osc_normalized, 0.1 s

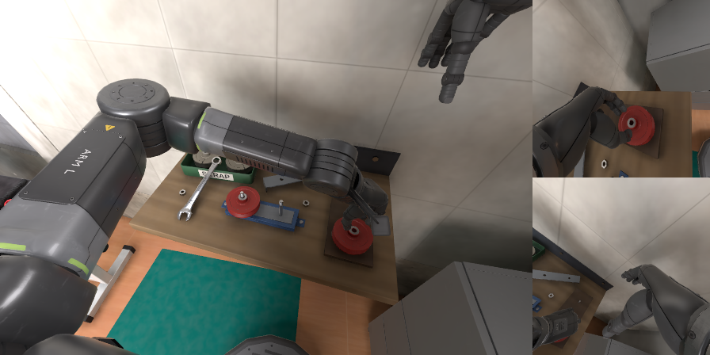R 472 -160 1264, 0 0 -100, 100 0 0, 96, tips 15 -12 123, 21 106 124, 4 106 125, -13 107 122, -28 104 102. L 397 -122 971, 0 0 -100, -60 80 0, 35, tips 15 -22 124, 24 -72 126, 6 -72 125, -10 -40 66, -21 -39 60. Base. Head 14 46. Camera 81 -3 1415, 66 18 -73, 24 -97 -2

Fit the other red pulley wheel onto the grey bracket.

[0.000, 0.000, 0.000, 0.000, 0.000, 0.000, -1.00, 0.000, 0.000, 0.000, 0.000, 0.000, 0.000, 0.000, 0.000, 0.000, 0.000, 0.000, 0.000, 0.000, 0.000, 0.000, -0.003, -0.007, -0.034, 0.000, 0.000, 0.000, 0.26, 0.000, 0.000, 0.000, 0.000, 0.000, 0.000, 0.000, 0.000, 0.000, 0.000, 0.000, 0.000, 0.000, 0.000, 0.000, 0.000, 0.000, 0.000, 0.000, 0.000]
